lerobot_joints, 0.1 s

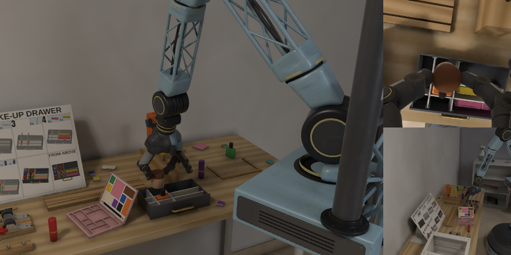R joints -17 34 -15 131 18 0 95, 617 -3 116, 29 -12 -95, -30 -95 3, 39, tips 0 -33 175, 30 98 175, 0 30 178, -30 103 173. Torso joints 537. Base. Camera -289 972 782, 58 -73 -36, -78 -63 3
{"j1.pos": -17.3, "j2.pos": 34.3, "j3.pos": -15.4, "j4.pos": 130.7, "j5.pos": 17.9, "j6.pos": 0.0, "j7.pos": 94.7, "grip.pos": 26, "thumb_x.pos": 0.0, "thumb_y.pos": -32.7, "thumb_z.pos": 175.5, "index_x.pos": 30.3, "index_y.pos": 98.3, "index_z.pos": 175.4, "middle_x.pos": 0.0, "middle_y.pos": 29.5, "middle_z.pos": 177.6, "ring_x.pos": -30.3, "ring_y.pos": 103.4, "ring_z.pos": 173.0, "t1.pos": 536.7, "forward.pos": 0.0, "left.pos": 0.0, "turn_left.pos": 0.0}

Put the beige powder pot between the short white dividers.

{"j1.pos": -15.8, "j2.pos": 36.3, "j3.pos": -13.7, "j4.pos": 130.3, "j5.pos": 18.1, "j6.pos": -1.9, "j7.pos": 94.6, "grip.pos": 16, "thumb_x.pos": 0.0, "thumb_y.pos": -26.8, "thumb_z.pos": 173.9, "index_x.pos": 30.3, "index_y.pos": 99.1, "index_z.pos": 174.9, "middle_x.pos": 0.0, "middle_y.pos": 20.2, "middle_z.pos": 175.0, "ring_x.pos": -30.3, "ring_y.pos": 103.3, "ring_z.pos": 173.1, "t1.pos": 536.7, "forward.pos": -0.1, "left.pos": 0.0, "turn_left.pos": 0.0}
